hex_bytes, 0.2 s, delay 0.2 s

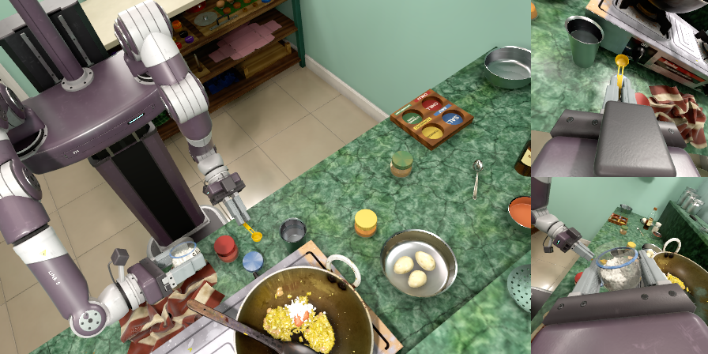R -288 763 375, 73 27 62, 67 -43 -61, 65. L -218 941 559, 44 47 -76, -77 -24 -59, 10. Base. Camera 1050, -13 80 59, 99 16 0

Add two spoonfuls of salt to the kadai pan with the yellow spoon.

8008008008008008006A36657B088981C7E28FEFFD800800800
